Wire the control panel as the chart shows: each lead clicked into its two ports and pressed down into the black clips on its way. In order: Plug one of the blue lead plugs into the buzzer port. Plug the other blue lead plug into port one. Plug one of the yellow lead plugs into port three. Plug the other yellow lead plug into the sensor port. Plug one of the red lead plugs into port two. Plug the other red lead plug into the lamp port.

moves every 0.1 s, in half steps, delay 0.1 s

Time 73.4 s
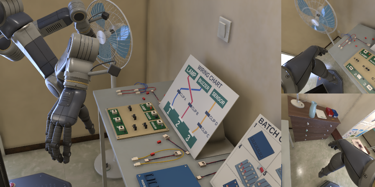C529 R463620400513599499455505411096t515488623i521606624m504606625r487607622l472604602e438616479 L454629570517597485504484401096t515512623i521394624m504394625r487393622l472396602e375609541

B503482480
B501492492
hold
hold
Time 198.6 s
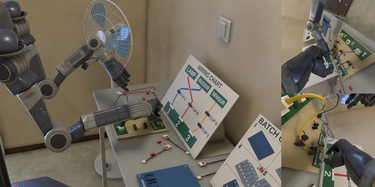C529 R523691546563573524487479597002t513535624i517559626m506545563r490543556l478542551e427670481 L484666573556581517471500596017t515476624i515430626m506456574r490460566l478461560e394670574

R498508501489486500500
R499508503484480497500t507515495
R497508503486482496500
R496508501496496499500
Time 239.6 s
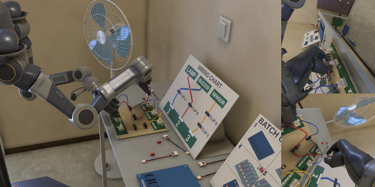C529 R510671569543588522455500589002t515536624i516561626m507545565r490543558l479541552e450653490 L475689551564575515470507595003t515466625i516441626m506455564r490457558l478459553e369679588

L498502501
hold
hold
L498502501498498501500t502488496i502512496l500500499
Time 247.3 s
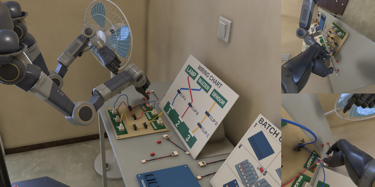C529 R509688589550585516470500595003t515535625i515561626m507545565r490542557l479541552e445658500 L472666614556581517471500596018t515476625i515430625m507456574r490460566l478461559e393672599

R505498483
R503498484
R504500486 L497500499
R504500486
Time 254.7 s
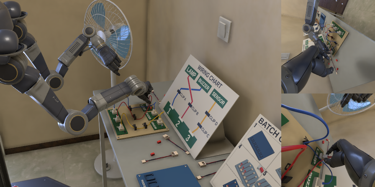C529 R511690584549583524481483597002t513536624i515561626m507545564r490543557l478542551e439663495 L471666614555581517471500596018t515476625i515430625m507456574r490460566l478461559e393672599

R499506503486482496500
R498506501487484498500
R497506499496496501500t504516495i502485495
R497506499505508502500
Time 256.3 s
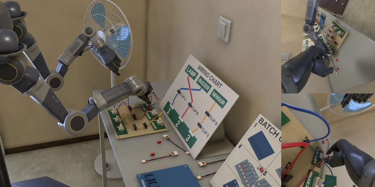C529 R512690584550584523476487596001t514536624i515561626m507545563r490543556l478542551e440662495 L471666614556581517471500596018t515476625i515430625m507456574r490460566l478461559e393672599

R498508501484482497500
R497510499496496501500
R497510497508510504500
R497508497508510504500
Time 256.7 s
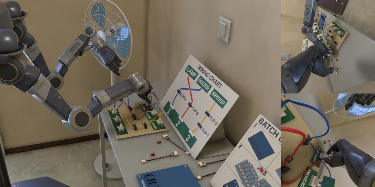C529 R512691584549584523473490596002t515536625i515561626m507545563r490543556l478542551e442661495 L472666614555581517471500596018t515476625i515430625m507456574r490460566l478461559e393672599

hold
hold
R497510499503508503500
R497510497508514504500
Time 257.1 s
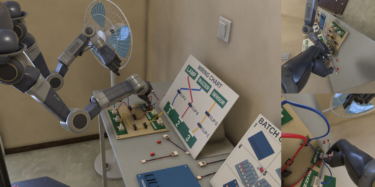C529 R512691584549584523477487596002t515536625i515561626m507545563r490543556l478542551e441662495 L471666614555581517471500596018t515476625i515430625m507456574r490460566l478461559e393672599

R497510497503502501500
R496510501491488499500
R497510503487482498500
R496512501489484498500
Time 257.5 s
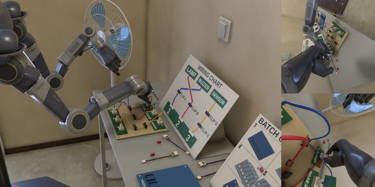C529 R512691584549584523472490596002t515536625i515561626m507545563r490543556l478542551e442661496 L471666614555581517471500596018t515476625i515430625m507456574r490460566l478461559e393672599

R497512499496496501500
R497512497506510504500
R497514497510518505500
R497514497510516505500
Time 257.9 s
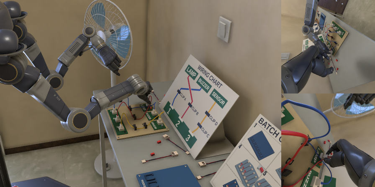C529 R512691584549584524477486596001t514536624i515561626m507545563r490543556l478542551e440662495 L471666614555581517471500596018t515476625i515430625m507456574r490460566l478461559e393672599

R497514499501502502500
R497514499491490499500
hold
R496512499496496501500
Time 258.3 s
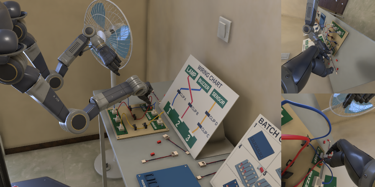C529 R512691584549584524475487596001t514536624i515561626m507545563r490543556l478542551e441662495 L471666614555581517471500596018t515476625i515430625m507456574r490460566l478461559e393672599

hold
hold
R497508499
hold
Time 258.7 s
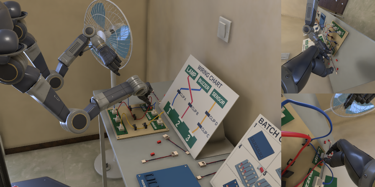C529 R511692584549584524475488596001t515536624i515561626m507545563r490543556l478542551e441662495 L471666614555581517471500596018t515476625i515430625m507456574r490460566l478461559e393672599

Rt503511496i502488496 Lt500504500i500496500
R497506499t501504499i500496499 Lt500513500i500488500
Rt500499500i500501500 Lt500514500i500486500
R497502499t501498500i500502500
R497500499t501497500i500503500
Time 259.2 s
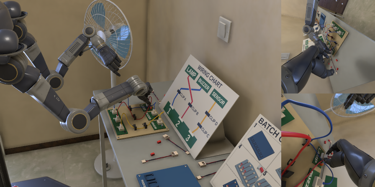C529 R511692584549584524475488596004t514535625i515563626m507545563r490543556l478542551e441662495 L472666614555581517471500596035t515487625i515418625m507456574r490460566l478461559e393672599

R498494501t501496500i500504500
R498490501t501485500i500511500m500499505r500498504l501498502 Lt500501500
R497488499t500479500i499518500m500499504r500499504l501497503
R497484499t500479500i500517500m500498508r500498506l500498505
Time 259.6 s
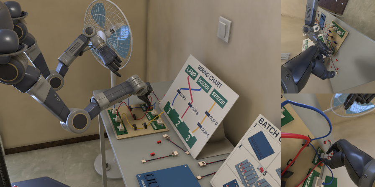C529 R511691584548584523475488596016t515526625i515570626m507544565r490542558l479541552e441662495 L472666614555581517471500596040t515491625i515416625m507456574r490460566l478461559e393672599

R493472498495498498500m500500506r500500504
R487458498490496497500m500500506l500500503
R480438498486494496500r500500502
R476420498483494493500m500500502r500500502l501500502 L497498499
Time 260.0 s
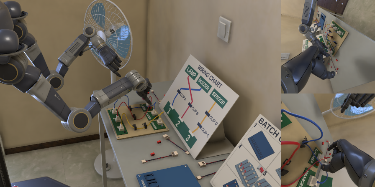C529 R509684584549585520472493596039t515509625i515584626m507543572r490542563l478539557e444659495 L472666614555581517471500596040t515491625i515416625m507456574r490460566l478461559e393672599

R468410494490496491500 L490490495501500497500
R462406488500500487500r500499501l500500502 L480482492502500495500
R457412468504500486500r500499501 L471474491502500493500
R455424450504500486500l500500501e492508467 L466470489502500493500
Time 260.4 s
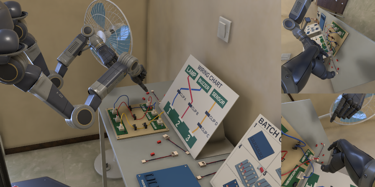C529 R503664581556581517470500595040t515509625i515584626m507543574r490541565l479539559e445658493 L469664613557580518471499596040t515491625i515416625m507456574r490460566l478461559e391673598

R453442432502500489500 L462466488504500492500
R454456419502500493500 L461464486503500490500
R456466412502500493500 L461464486501500491500e495504491
R457470409502500493500 L462466488501500491500
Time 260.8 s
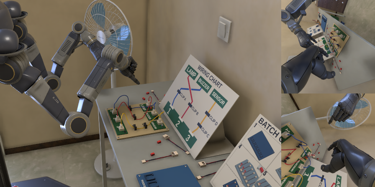C529 R493652566562576519470500596040t515509625i515584626m507543574r490540566l479539559e439663484 L461656610563575520471500596040t515491625i515416625m507456574r490460566l478461559e388674597

R455470410502500493500 L464470489504500492500
R455470410502500493500 L467470490504500492500
R459472413502500493500 L469472492502500493500
R461474420502500495500 L473476490500500494500
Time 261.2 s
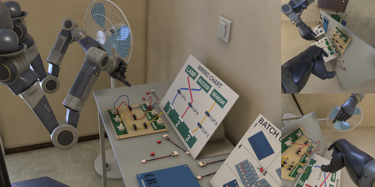C529 R484645546567571520471500596040t515509625i515584626m507543574r490540566l479539559e430668476 L454649608567571521471499596040t515491625i515416625m507456574r490460566l478461559e387674596

R467476429501500496500 L476478492501500496500
R469480437501500496500 L477480495502500495500
R474482445501500496500 L480482497502500495500
R478486457 L483486495501500496500
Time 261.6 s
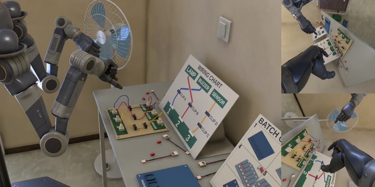C529 R477640531570568521471500596040t515509625i515584626m507543574r490540566l479539559e425670472 L449644607570568522470499596040t515491625i515416625m507456574r490460566l478461559e387674597

R487492475 L490492495
R495496491500500500500
R500498500
hold
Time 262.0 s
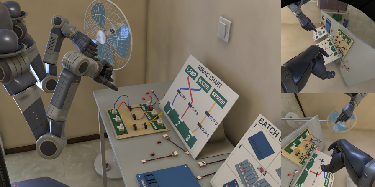C529 R475639527571567521471500596040t515509625i515584626m507543574r490540566l479539559e425670471 L448643606571567522470500596040t515491625i515416625m507456574r490460566l478461559e387674597

L498498501
hold
hold
hold
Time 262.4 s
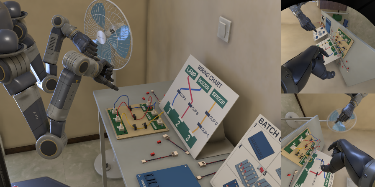C529 R475639527571567521471501596040t515509625i515584626m507543574r490540566l479539559e425670471 L448643606571567522471500596040t515491625i515416625m507456574r490460566l478461559e387674597

hold
hold
hold
hold
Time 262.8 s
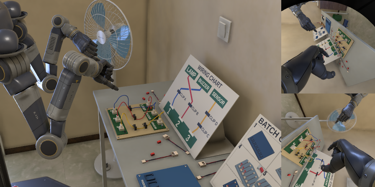C529 R475639527571567521471501596040t515509625i515584626m507543574r490540566l479539559e425670471 L448643606571567522471500596040t515491625i515416625m507456574r490460566l478461559e387674597

hold
hold
hold
hold
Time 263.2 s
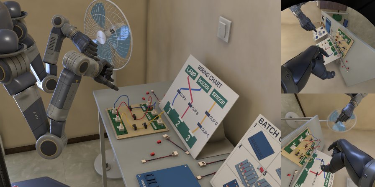C529 R475639527571567521471501596040t515509625i515584626m507543574r490540566l479539559e425670471 L448643606571567522471500596040t515491625i515416625m507456574r490460566l478461559e387674597

done
